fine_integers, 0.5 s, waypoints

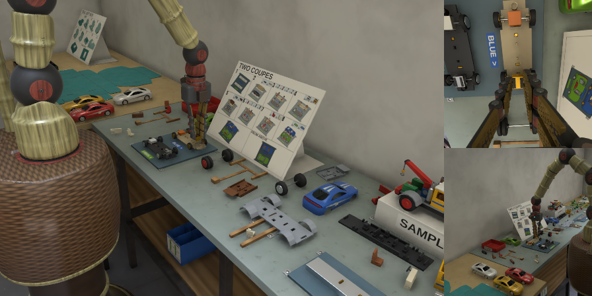R 507 -29 66, -1 0 -100, 100 -1 -1, 19. Base. Camera -157 -1096 647, 52 72 -46, 81 -58 1
50661,-2871,6582,-22253,-22079,158,1876,0,0,0

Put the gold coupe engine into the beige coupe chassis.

50661,-2965,6418,-22304,-22029,83,0,12,2,1
